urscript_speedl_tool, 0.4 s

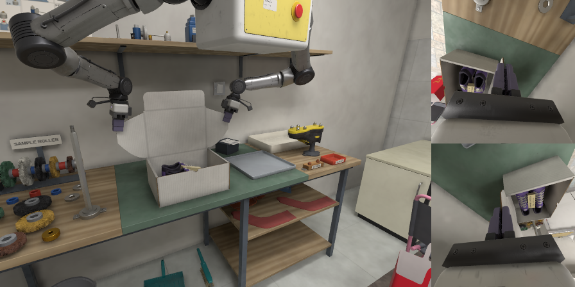R 52 221 1108, -33 94 -10, 31 1 -95, 3. L -408 207 878, -14 99 -9, -57 -1 82, 3. Base. Camera 499, 0 30 95, 100 1 0

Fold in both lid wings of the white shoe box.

speedl(in_tool([-0.022, 0.102, 0.005, 0.32, -0.02, 0.93]), a=5) # right
rq_move(255) # right
speedl(in_tool([-0.023, -0.108, -0.003, 0.17, 0.00, -0.97]), a=5) # left
rq_move(254) # left
set_base([0.000, 0.000, 0.000])
